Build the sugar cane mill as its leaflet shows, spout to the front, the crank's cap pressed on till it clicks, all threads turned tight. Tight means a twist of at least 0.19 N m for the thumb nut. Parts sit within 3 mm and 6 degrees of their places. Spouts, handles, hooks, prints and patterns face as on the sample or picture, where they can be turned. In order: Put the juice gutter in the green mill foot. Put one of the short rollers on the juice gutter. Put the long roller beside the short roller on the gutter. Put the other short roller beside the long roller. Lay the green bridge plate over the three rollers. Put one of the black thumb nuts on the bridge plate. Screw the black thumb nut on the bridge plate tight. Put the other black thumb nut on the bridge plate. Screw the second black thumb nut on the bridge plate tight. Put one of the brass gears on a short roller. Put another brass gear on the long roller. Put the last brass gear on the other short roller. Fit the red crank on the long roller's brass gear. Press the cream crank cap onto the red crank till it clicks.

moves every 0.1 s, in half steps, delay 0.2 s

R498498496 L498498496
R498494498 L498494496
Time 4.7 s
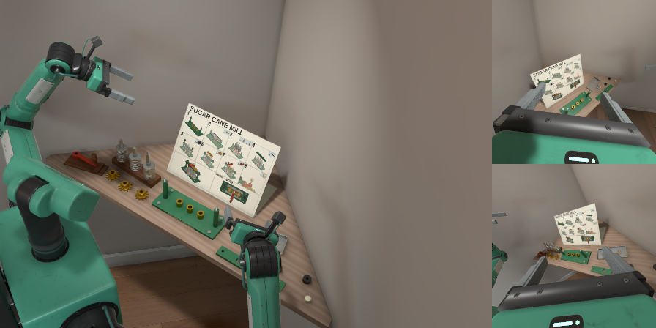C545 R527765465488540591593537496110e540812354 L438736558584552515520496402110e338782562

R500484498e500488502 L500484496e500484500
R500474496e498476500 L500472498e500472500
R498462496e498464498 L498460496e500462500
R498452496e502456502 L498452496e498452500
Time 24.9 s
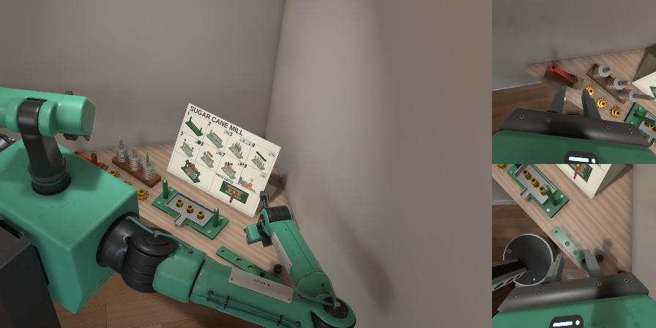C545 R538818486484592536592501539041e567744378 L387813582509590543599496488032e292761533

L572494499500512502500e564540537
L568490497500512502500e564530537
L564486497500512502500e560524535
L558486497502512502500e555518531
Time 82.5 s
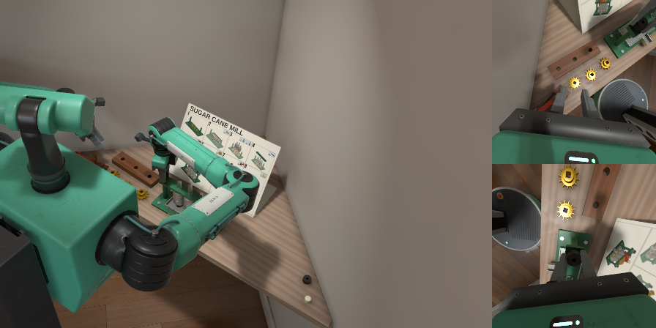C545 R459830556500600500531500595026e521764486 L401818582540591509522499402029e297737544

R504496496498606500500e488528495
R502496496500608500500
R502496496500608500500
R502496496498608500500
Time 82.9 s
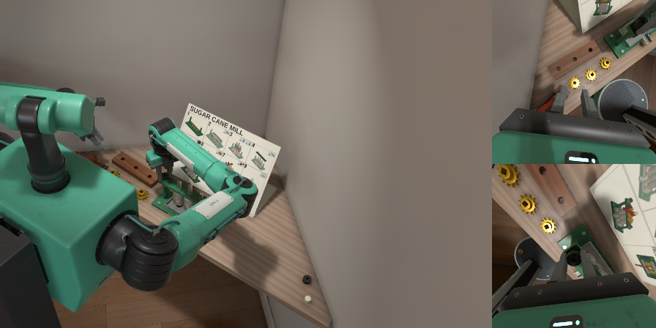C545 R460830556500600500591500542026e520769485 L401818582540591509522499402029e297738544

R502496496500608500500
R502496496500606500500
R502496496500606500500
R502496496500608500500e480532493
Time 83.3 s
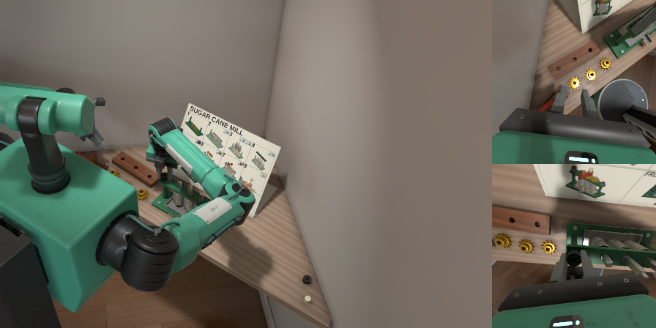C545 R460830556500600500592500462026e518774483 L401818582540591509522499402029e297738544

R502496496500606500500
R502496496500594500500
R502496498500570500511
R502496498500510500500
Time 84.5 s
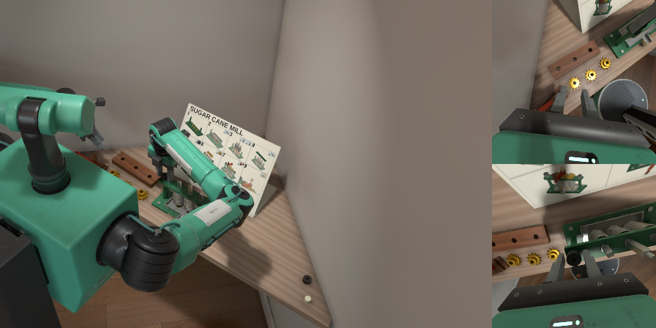C545 R460830556500600499587500451037e517775483 L401818582540591509522500402029e297738544

R500498498502390502500
R500498498500392502500
R500498498500392500500
R500496496500392500500
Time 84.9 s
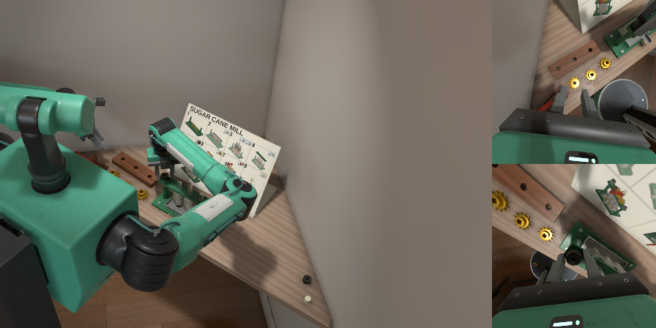C545 R460830556500600500595500532037e520769484 L401818582540591509522500402029e297738544

R500496496500392500500
R500498496500392500500
R500498498500392500500
R500498498500392500500
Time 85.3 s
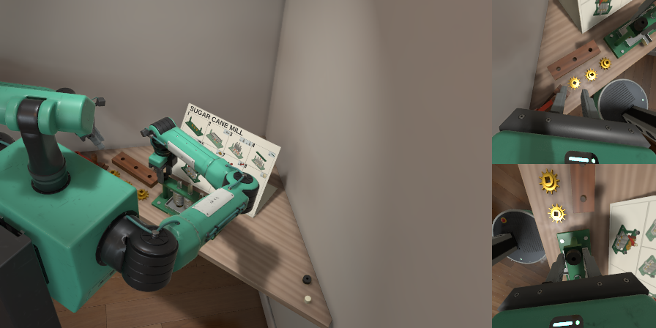C545 R460830556500600499541501591037e521764486 L401818582540591509522499402029e297738544

R500498498500392502500e498488506
R500498498500392502500
R502498496500392500500
R500498496500392500500
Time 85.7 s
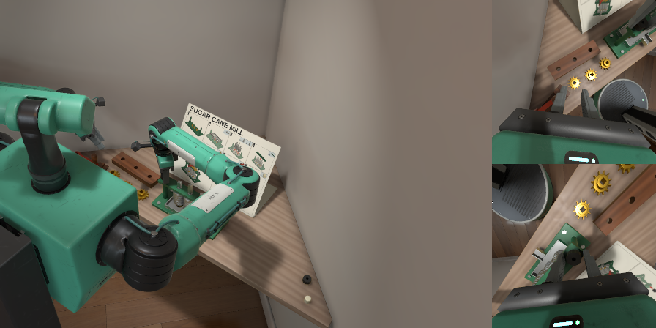C545 R460830556500600499460500592037e521760487 L401818582540591509522500402029e297738544

R500496498500394500500
R500498496500404500500
R500498496500428500463
R502498498500488500500
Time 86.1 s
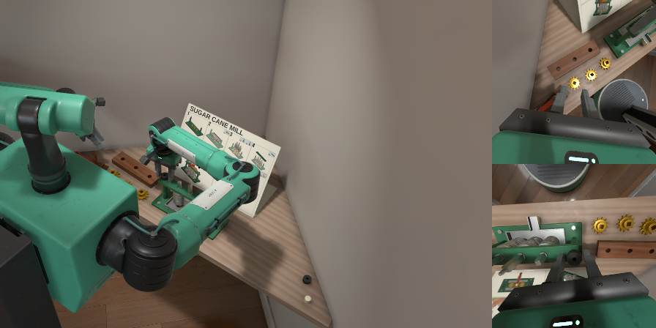C545 R460830556500600499406500533037e521756488 L401818582540591509522500402029e297738544

R500498498500548500500
R502498498502586500500
R502498498500604500500e496522496
R502498498500610500500
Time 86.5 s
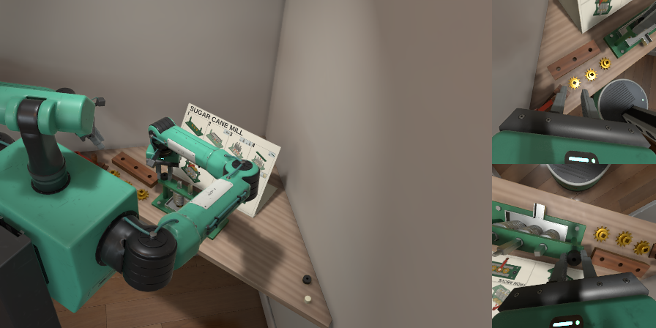C545 R460830556500600499402500521027e521755489 L401818582540591509522500402029e297738544

R502498498502610500500
R502498498500608500500
R502498498500608500500
R502496498500608500500
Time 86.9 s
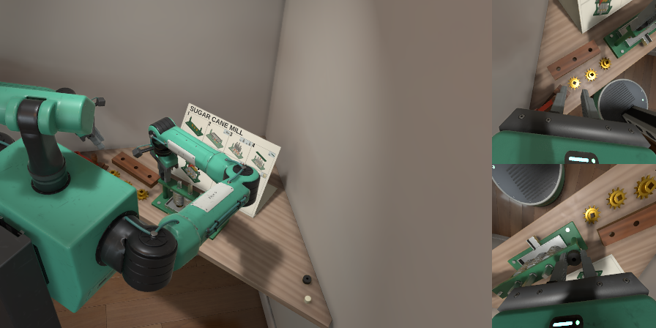C545 R460830556500600499448500585027e521759487 L401818582540591509522499402029e297738544

R502496498500608500500
R502496498500610500500e492526494
R502496498500610500500
R502496498500608500500
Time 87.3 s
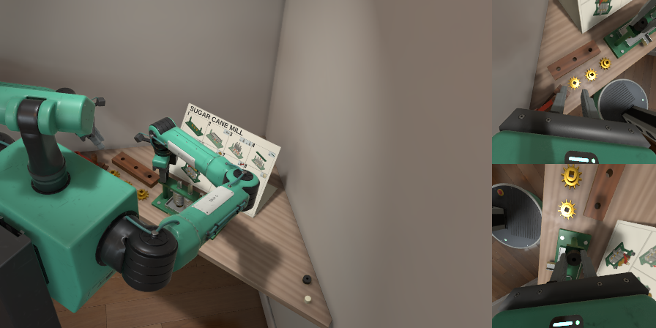C545 R460830556499600499527501596027e521763486 L401818582540591509522499402029e297738544

R502496496500608500500
R502496496500608500500
R502496496498608500500
R502496496498610500500
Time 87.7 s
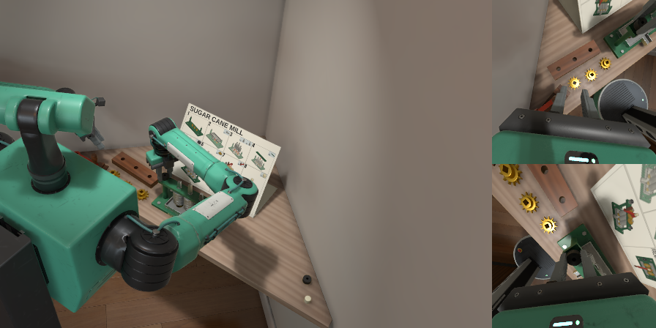C545 R460830556499600500590501544027e520768485 L401818582540591509522499402029e297738544

R502496496498610500500e484528495
R502496496498608500500
R502496496498608500500
R502496498498608500500
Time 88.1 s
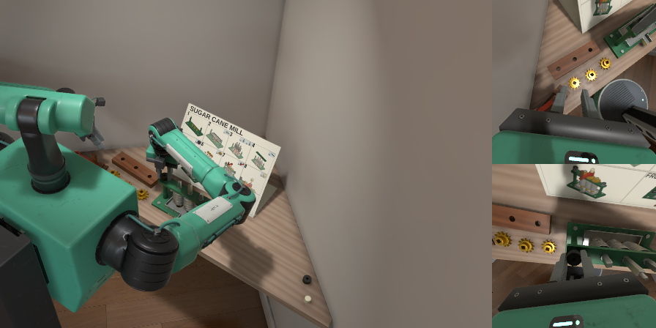C545 R460830556500600500593500463027e518774483 L401818582540591509522499402029e297738544

R502496498500606502500
R502496498500596502500
R502496498498578502500e480524495
R502496498500544502500
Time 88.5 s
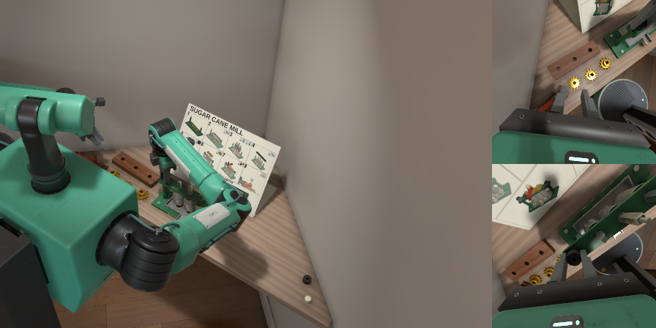C545 R460830556500600500536500407027e515780481 L401818582540591509522500402029e297738544

R502496498500514502500
hold
hold
R500498498500500500500
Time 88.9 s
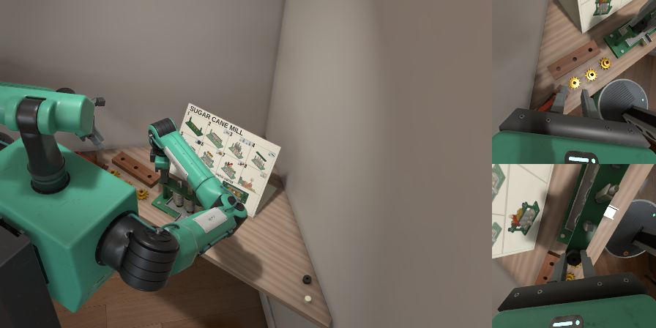C545 R460830556500600500500500400027e513783480 L401818582540591509522500402029e297738544

hold
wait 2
R500498498500500500500
hold
hold
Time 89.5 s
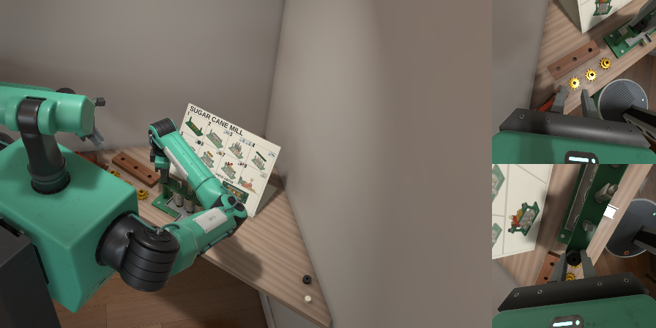C545 R460830556500600500499500400027e513783480 L401818582540591509522500402029e297738544

hold
R502496498500464500510
R502496498500430500500
R500496498500408500500
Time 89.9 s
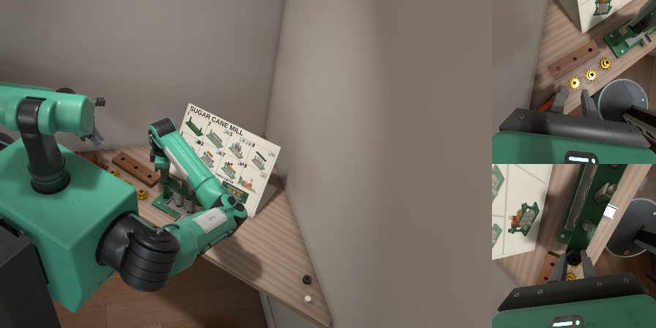C545 R460830556500600500502500400027e513783480 L401818582540591509522500402029e297738544

R500498496498396500500
R500498496500392500500
R500498496500392502500
R500496496500392502500
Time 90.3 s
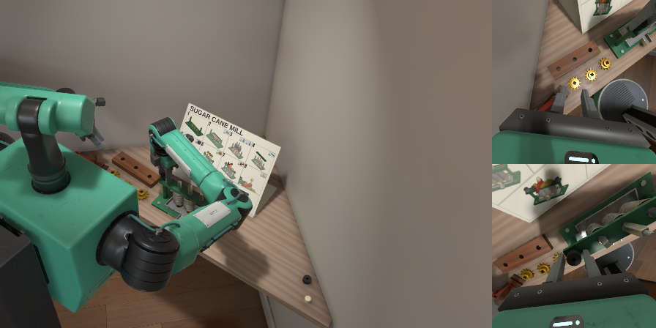C545 R460830556500600499568499426037e516777482 L401818582540591509522500402029e297738544

R500496498500392500500
R500498498500392500500
R500498498500392500500e502482506
R500498496500390500500
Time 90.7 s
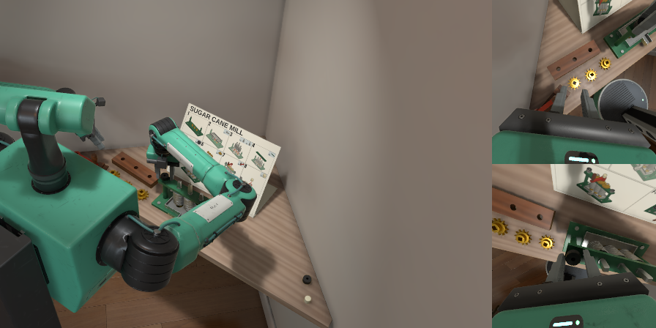C545 R460830556500600499600500500037e519771484 L401818582540591509522500402029e297738544

R500498496502390502500
R500498496500392502500
R500498498500392500500
R500498498500392500500
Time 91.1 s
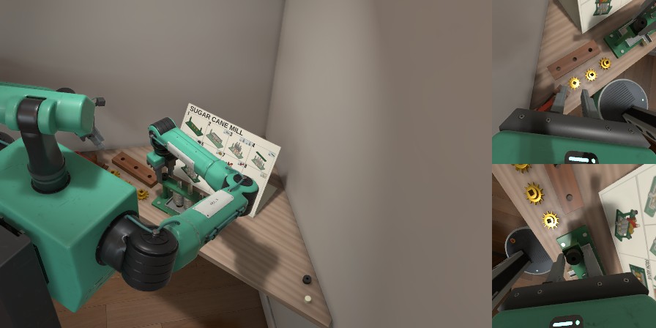C545 R460830556500600499567501574037e520766485 L401818582540591509522500402029e297737544

R500498498500392500500
R500496498500392500500
R500498496500392502500
R500496496500392502500
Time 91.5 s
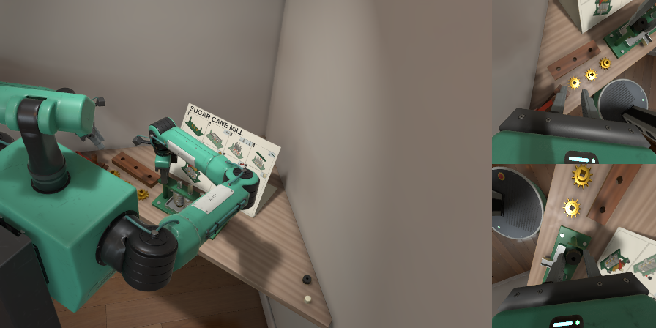C545 R460830556500600499490501600037e521761487 L401818582540591509522499402029e297737544

R500498496500392500500
R500498498500392500500
R500498498500394500500e498496502
R500498498500404500500
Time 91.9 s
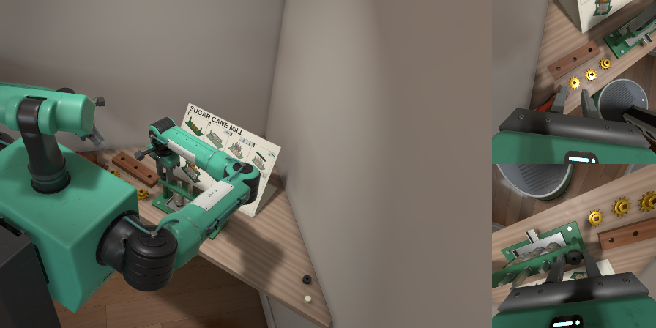C545 R460830556500600499420500560037e521757488 L401818582540591509522500402029e297737544

R500498496500422500500
R500496496500456500500
R502498498500486500500
hold
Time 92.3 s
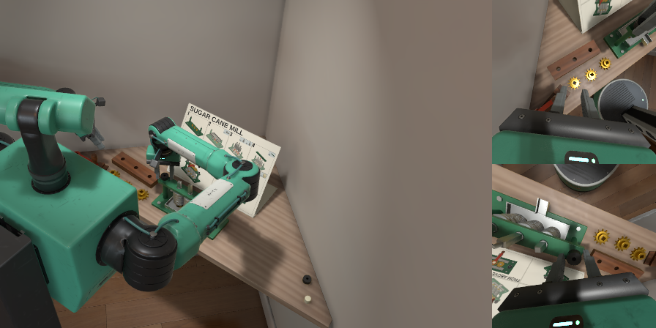C545 R460830556500600499400500499037e521755489 L401818582540591509522500402029e297738544

hold
R500498496502532500464
R500498496502568500500
R500498496500590500500
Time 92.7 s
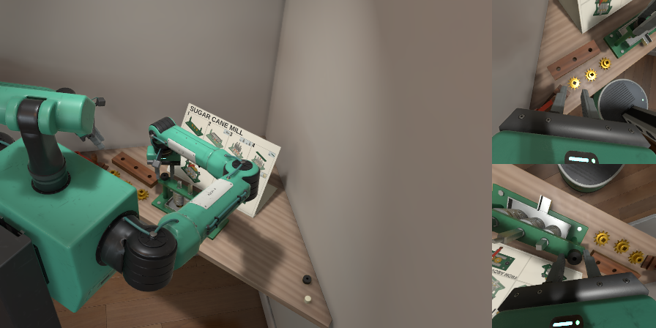C545 R460830556500600499400500500037e521755489 L401818582540591509522500402029e297738544

R500498498500602500500
R500498498500608500500
R500498496500608500500
R500498496500608500500
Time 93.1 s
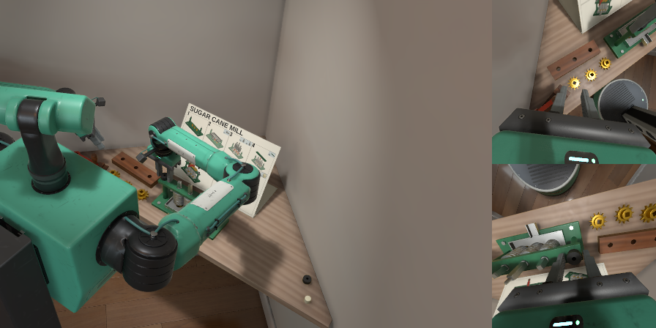C545 R460830556500600499424500565028e521757488 L401818582540591509522500402029e297738544

R500498496500608500500
R500498498500608500500
R500498498500610500500
R500498498500610500500e492526494
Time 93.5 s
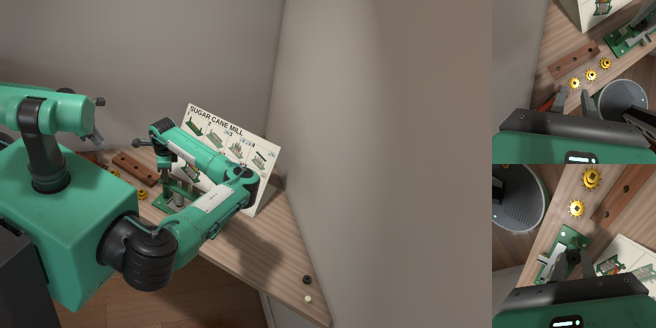C545 R460830556500600499497501600026e521760487 L401818582540591509522499402029e297738544

R500498498500608500500
R502498498500608500500
R502498498500608500500
R502498498500610500500
